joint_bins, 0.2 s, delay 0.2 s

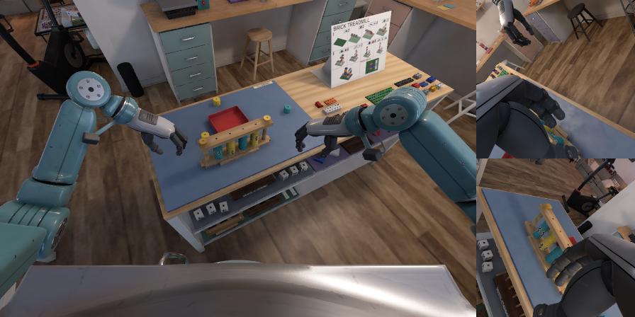R joints 29 47 -28 114 66 -74 -15, 426 -206 251, 0 0 -100, 58 82 0, 37, tips 15 21 124, 24 73 125, 6 73 125. L joints 32 29 -16 100 71 -99 -52, 427 194 251, 0 0 -100, -8 100 0, 37, tips 15 -21 125, 24 -73 125, 6 -73 125. Torso joints 448. Base. Head 0 56. Camera 100 -1 693, 56 0 -83, 0 -100 0

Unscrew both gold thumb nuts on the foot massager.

128 128 128 129 128 128 128 99 128 128 128 128 128 128 128 128 128 128 128 128 129 128 128 128 98 128 128 128 128 128 128 128 128 128 128 154 93 149 128 128
